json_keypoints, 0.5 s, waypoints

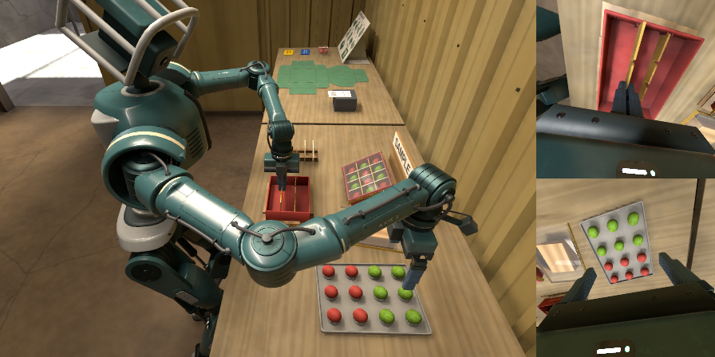R 552 -398 187, -1 0 -100, -26 -97 0, 110. L 372 22 78, -1 -4 -100, 97 -25 0, 2. Base. Camera 224 -758 746, 10 78 -62, 99 -16 -4
{"right": {"points": [552.9, -397.9, 306.7, 568.1, -335.3, 186.4, 534.9, -461.0, 187.1]}, "left": {"points": [373.3, 26.2, 198.3, 382.6, 19.1, 78.3, 361.2, 24.7, 78.4]}, "base": [0.0, 0.0, 0.000]}

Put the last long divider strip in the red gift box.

{"right": {"points": [552.8, -397.8, 306.9, 568.1, -335.2, 186.6, 534.9, -460.9, 187.2]}, "left": {"points": [372.6, 20.3, 192.0, 381.9, 17.8, 72.0, 362.4, 22.8, 72.0]}, "base": [-0.1, 0.2, 0.000]}
